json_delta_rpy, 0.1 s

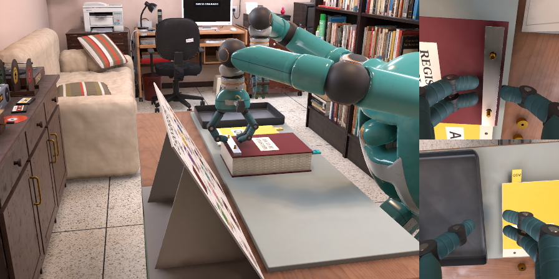R 392 -311 139, 0 0 -100, 10 99 0, 36, tips 0 -27 145, 12 26 147, -12 26 147. L 572 -34 80, -1 1 -100, 99 -10 -1, 24, tips 0 21 129, 12 -20 131, -12 -20 131. Base. Camera 932 1011 488, -26 -90 -34, -96 27 0

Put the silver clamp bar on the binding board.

{"left": {"position": {"x": 0.1, "y": -0.1, "z": -2.0}}}
